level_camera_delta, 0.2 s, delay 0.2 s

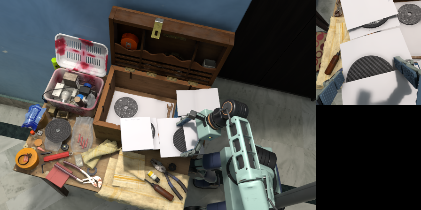R 213 1064 386, -45 89 -5, -9 1 100, 117. Camera 1240, 10 89 44, 99 -11 0

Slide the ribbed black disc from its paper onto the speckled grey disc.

R500499500500500499487
